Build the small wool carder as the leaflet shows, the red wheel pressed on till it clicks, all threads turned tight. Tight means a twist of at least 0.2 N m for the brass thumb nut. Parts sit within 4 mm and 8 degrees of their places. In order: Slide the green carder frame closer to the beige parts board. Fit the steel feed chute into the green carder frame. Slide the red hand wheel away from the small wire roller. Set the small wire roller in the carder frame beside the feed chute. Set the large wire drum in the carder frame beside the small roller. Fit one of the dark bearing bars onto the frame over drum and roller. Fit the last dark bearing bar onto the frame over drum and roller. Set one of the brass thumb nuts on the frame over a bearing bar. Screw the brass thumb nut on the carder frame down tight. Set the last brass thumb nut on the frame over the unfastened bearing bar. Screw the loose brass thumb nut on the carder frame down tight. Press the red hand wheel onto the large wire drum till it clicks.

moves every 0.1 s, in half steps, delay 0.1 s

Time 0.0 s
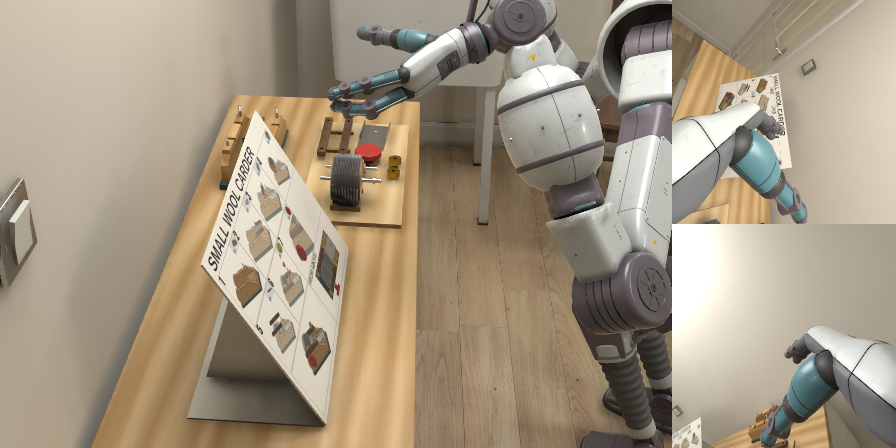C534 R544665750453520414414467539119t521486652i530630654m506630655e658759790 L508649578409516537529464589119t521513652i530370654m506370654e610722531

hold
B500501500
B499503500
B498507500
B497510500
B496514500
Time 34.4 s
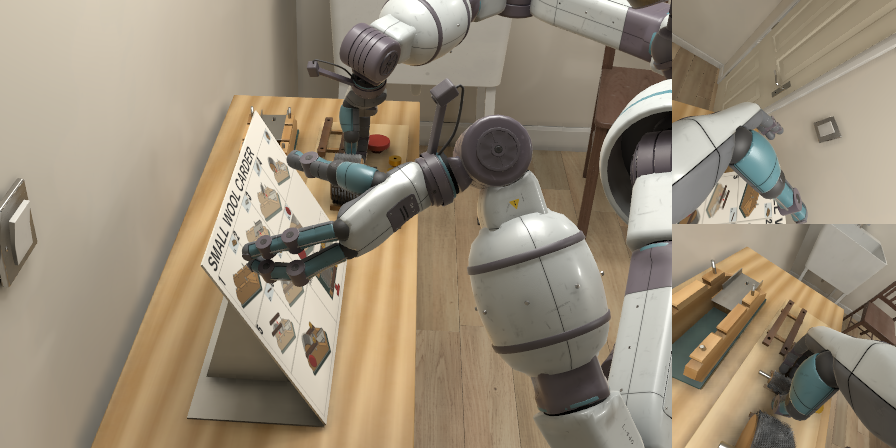C534 R509726642491595470509530595041t521527654i530589655m506589654e594661710 L485649477409516537530464589119t521513652i530370654m506370654e587722430

Rt500504500i500498500m500495500
Rt500499500i500499500m501500500
Rt500505499i500495499m500499500
Rt501512497i500491498m500497499
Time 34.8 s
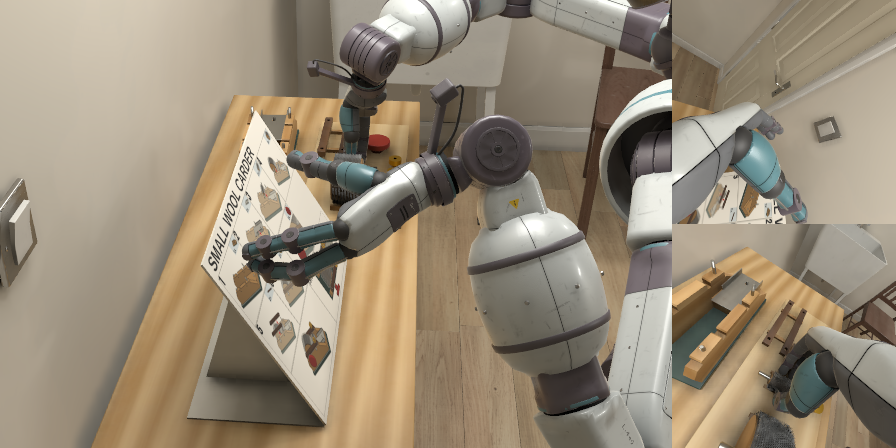C534 R509726642491595470509530595033t521532653i530586655m506585655e594661710 L485649477409516537530464589119t521513652i530370654m506370654e587722430

Rt502517496i500488497m500494498
hold
Rt502516496i499488497m500493498
hold
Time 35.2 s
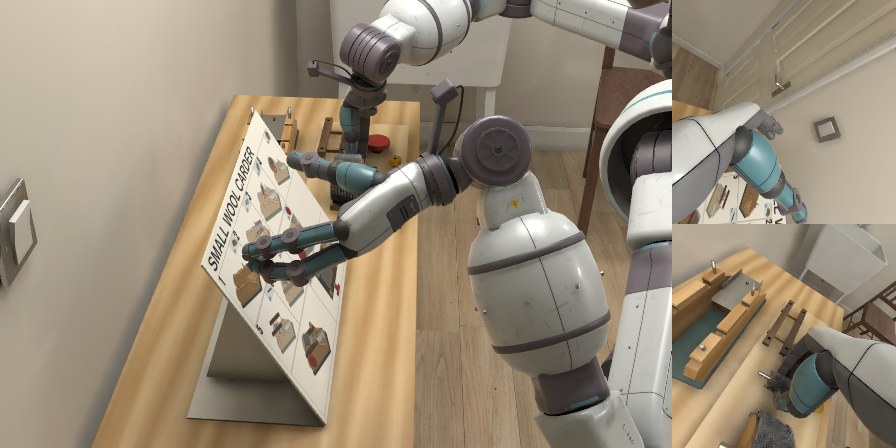C534 R509726642491595470509530595030t521534653i530584654m506585654e594661710 L485649477409516537530464589119t521513652i530370654m506370654e587722430

hold
R499490498
R499478498
R498458501e502448496
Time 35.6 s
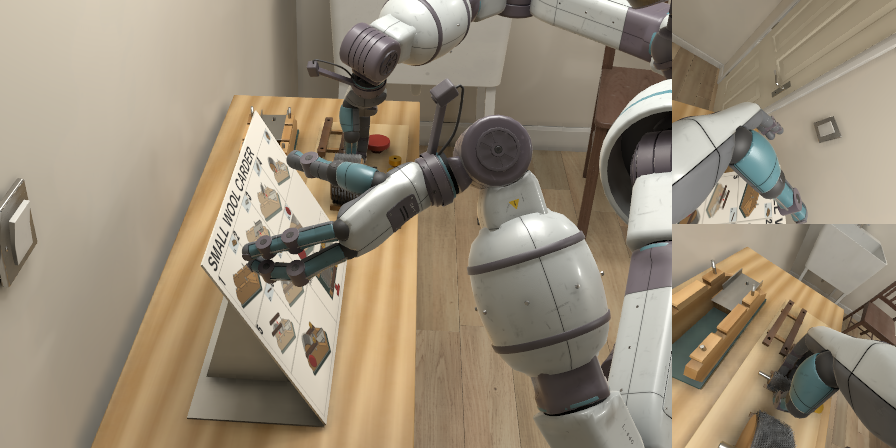C534 R509726642491595470509530595030t522534653i529584654m506584654e594661710 L485649477409516537530464589119t521513652i530370654m506370654e587722430

R495440503e503430493
R488420508e504430492
R482414512e506420487 Le502500499
R472404516e506420484
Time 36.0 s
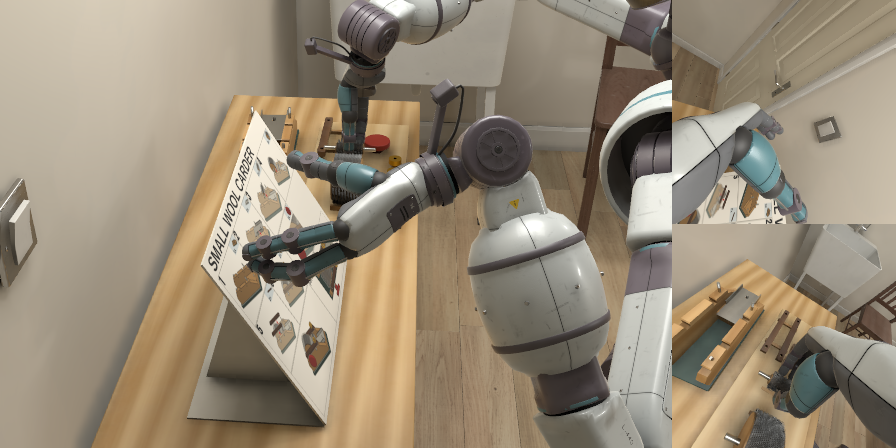C534 R508714642491595470509530595030t522534653i529584654m506584654e594649708 L485649477409516537530464589119t521513652i530370654m506370654e587722430

R469400518499498498500e502438482
R467404519e504432478
R465408519500498500500e505424472
R458414523e501440473
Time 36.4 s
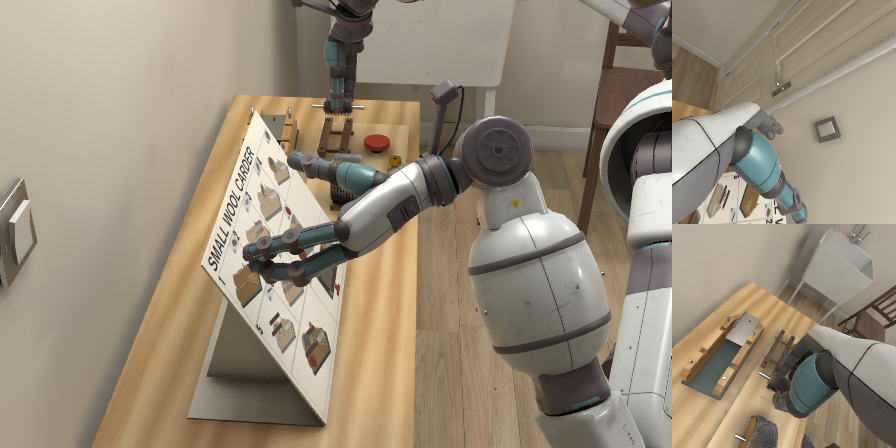C534 R501693647492595470508531595030t522534653i529584654m506584654e595634704 L485650477409516537530464589119t521513652i530370654m506370654e587722430

R449436532e491472475
R433466540e476494471
R424494544501498502500e467508469
R427526542e467526476
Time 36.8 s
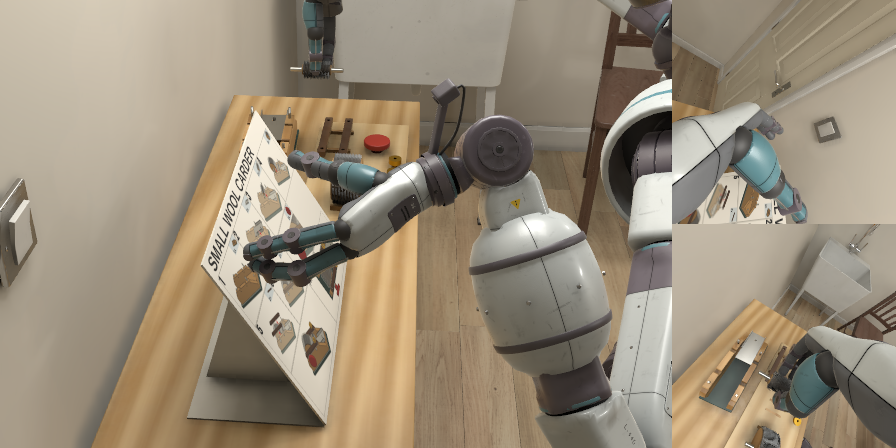C534 R490679653492595470508531595030t522534653i529584654m506584654e593626698 L485649477409516537530464589119t521513652i530370654m506370654e587722430

R436550538e468534481
R448574530e472542487
R457588526499500503500e477546494
R462594523t500517496m500495499
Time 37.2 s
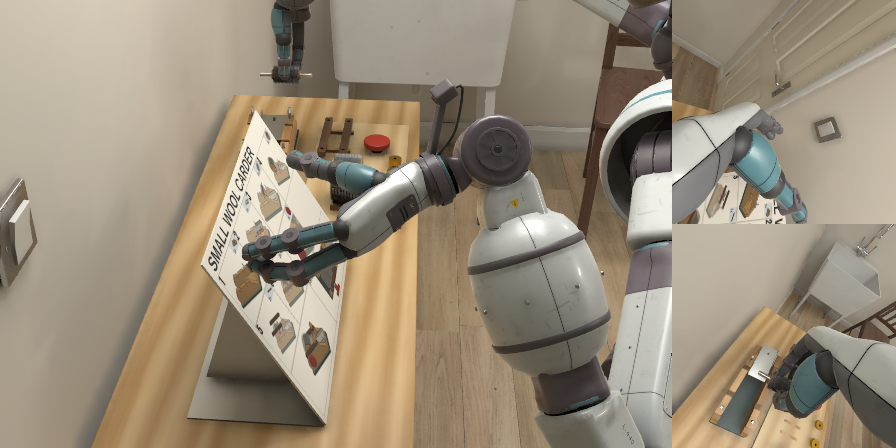C534 R476687661493595470507531595030t522534653i529584654m506584654e586632693 L485649477409516537529464589119t521513652i530370654m506370654e587722430

R466588521501500502500
R474566515
R484544508
R493520504
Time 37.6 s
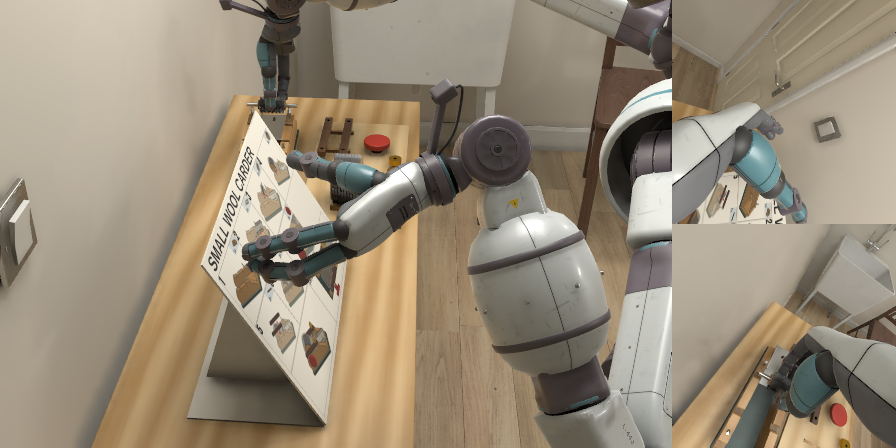C534 R469705666493595469506531595030t521534653i529584654m505585655e581642691 L484649477409516537529464589119t521513652i530370654m506370654e587722430

R500508500
hold
hold
R500504500
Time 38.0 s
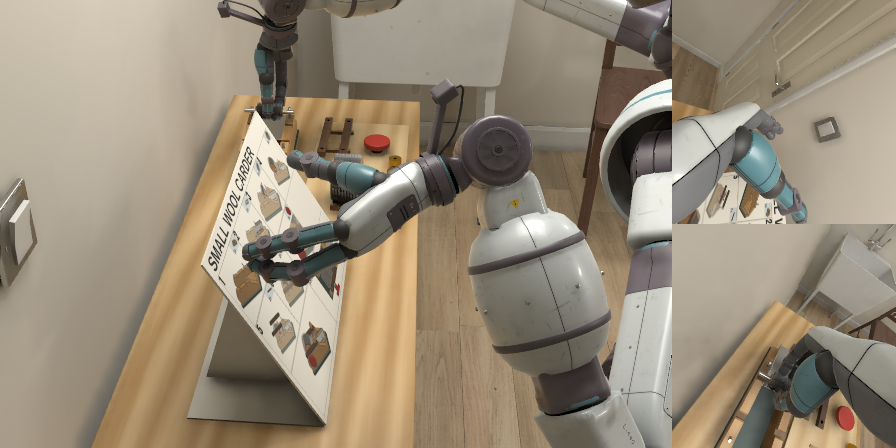C534 R468707666492595470506531595030t521534653i529584654m505585655e580644691 L485649477409516537530464589119t521513652i530370654m506370654e587722430

R499510498501500497500
R499520498e493504493
R499528498499500498500e495506496
R500530500499500498500
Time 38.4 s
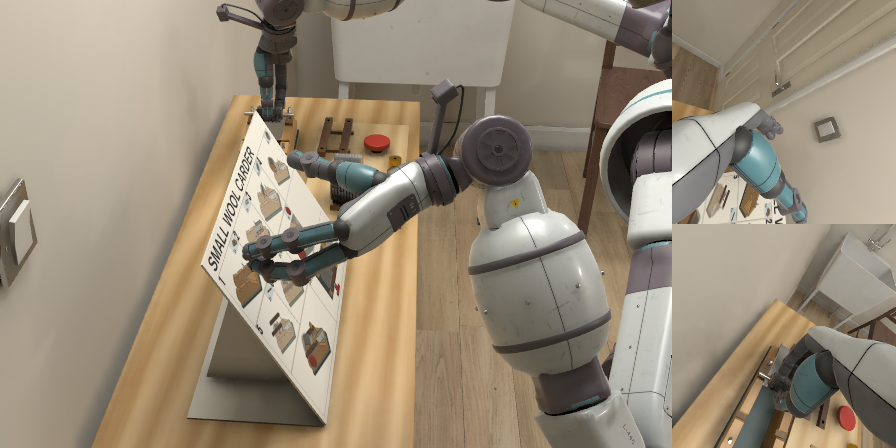C534 R468710666493595470507530595030t521534653i529584654m505585655e580645691 L485649477409516537530464589119t521513652i530370654m506370654e587722430

R501526502
R501520502
R500512500
R500506500
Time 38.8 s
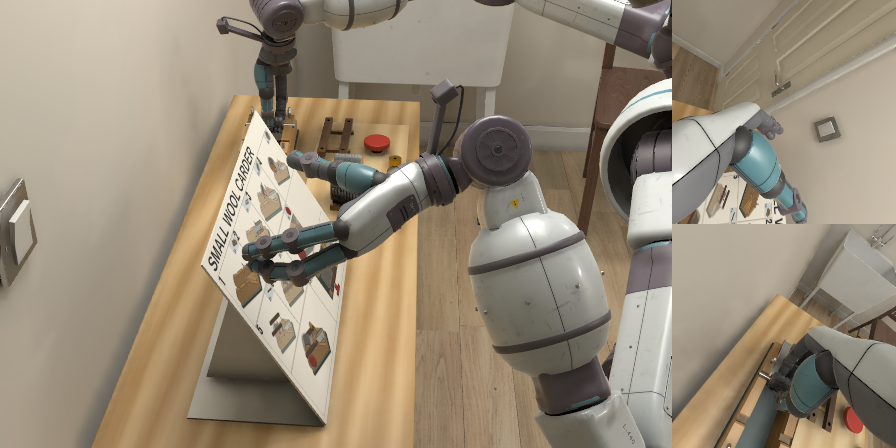C534 R468715666494595470507531595030t521534653i529584654m505585655e579647691 L485649477409516537530464589119t521513652i530370654m506370654e587722430

hold
Rt502516496m501494498
hold
Rt502512497i500492498m500495498
Rt500504499i500497499m500498499
Rt499500500i500501500m499500500
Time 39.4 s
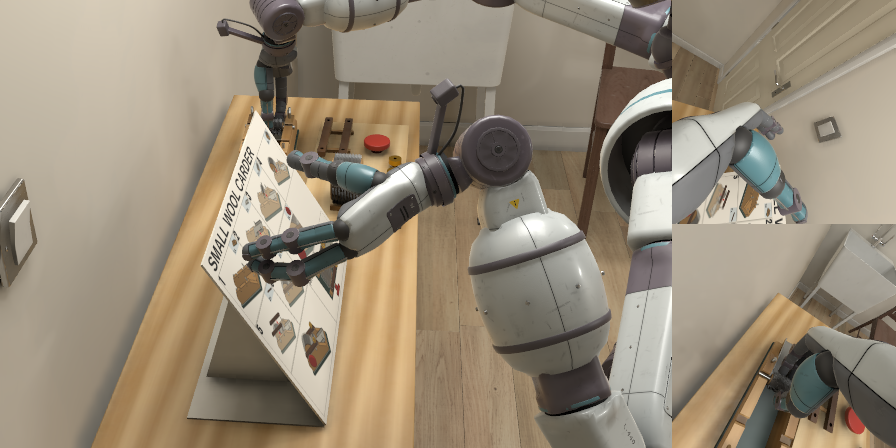C534 R468716666494595470507531595030t521533653i529584654m506585654e579648691 L485649477409516537530464589119t521513652i530370654m506370654e587722430

Rt500499500m500501500
Ri500501500m500502500
Ri500501500
Rt500498500i500503500m500503500
Rt500496500i500505500m500503500
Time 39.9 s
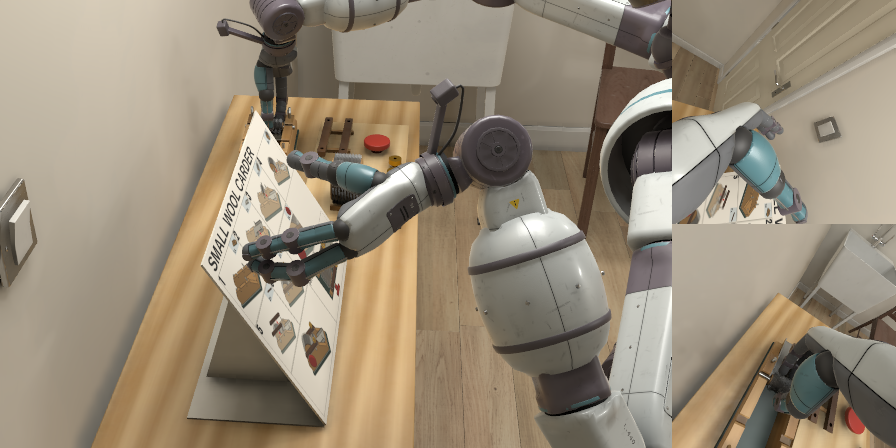C534 R468716666494595470507531595034t521531653i530585654m505587654e579648691 L485649477409516537530464589119t521513652i530370654m506370654e587722430

Rt500496500i500503500
Ri500501500
R500498500t501498500
R499490498t501495500i500504500m500504500
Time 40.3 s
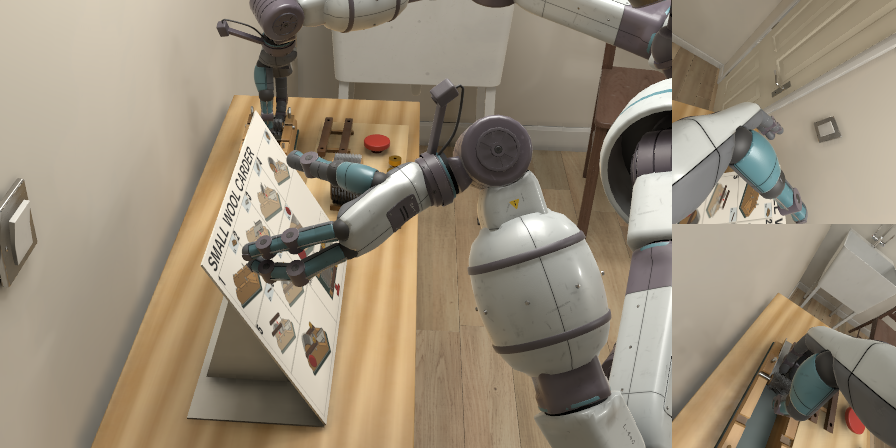C534 R468716666494595470507531595041t520528653i530589654m505589654e579648691 L485649477409516537530464589119t521513652i530370654m506370654e587722430

R499478498t501492500i500507500m500507500
R500460500t500490500i500510500m500510500
R500448500500498500500t500490500i500510500m500509500
R504446495501494502500
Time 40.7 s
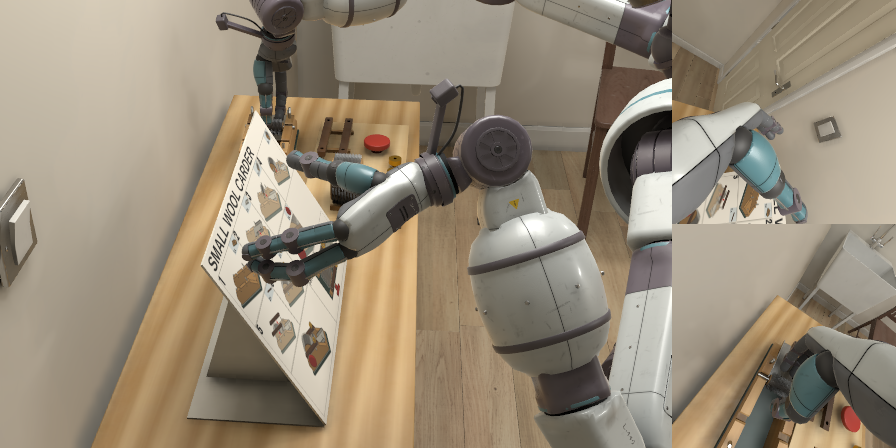C534 R468712666494595470507531595055t521521653i530596654m505596655e579646690 L485649477409516537530464589119t521513652i530370654m506370654e587722430

R511454488501490504500i500503500e514470510
R518468481500482507500e527474525
R527486475500474507500e531486535
R529494468499468510500e533488538
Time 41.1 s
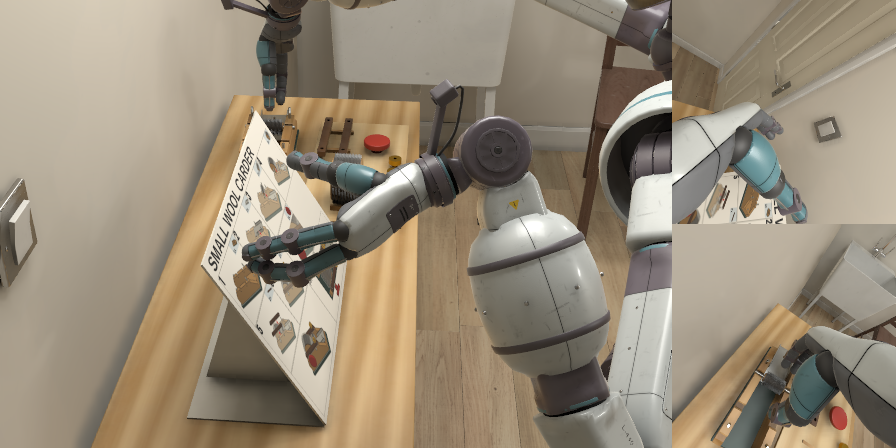C534 R470702663494595470498530595067t521514653i530602654m505602655e583640693 L485650477409516537530464589119t521513652i530370654m506370654e587722430

R533502466501466512500
R533502466501466512500
R533500463498466511500
R533500463498466511500
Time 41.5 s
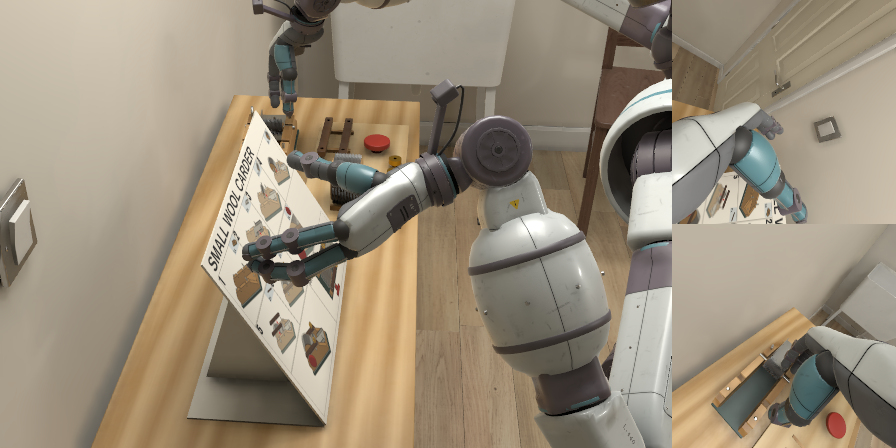C534 R477701656493595469473528592067t521514653i530602654m505602655e590639701 L485649477409516537530464589119t521513652i530370654m506370654e587722430

R533502466501466512500
R533502466501466512500e533500531
R532502464499466510500
R532500464499466510500
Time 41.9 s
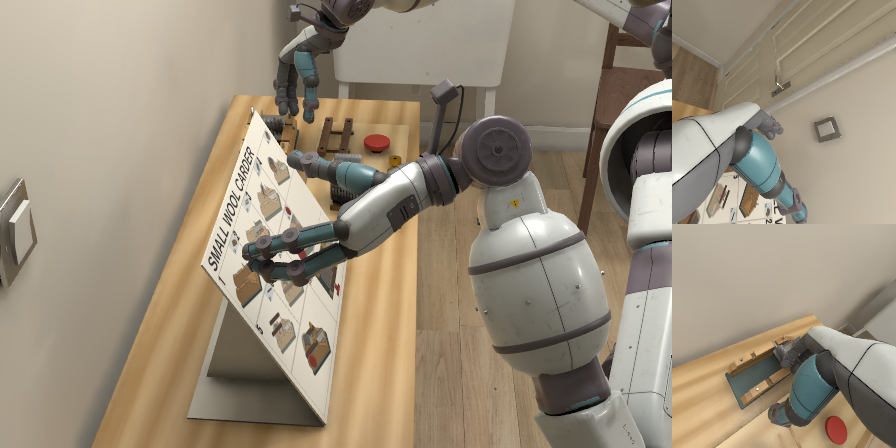C534 R484702648493595468448524582067t521514653i530602654m505602655e597639709 L485649477409516537530464589119t521513652i530370654m506370654e587722430

R533500466498468511500
R533502466498468511500
R531502467501466512500e529510526
R532500464501466512500e528510524
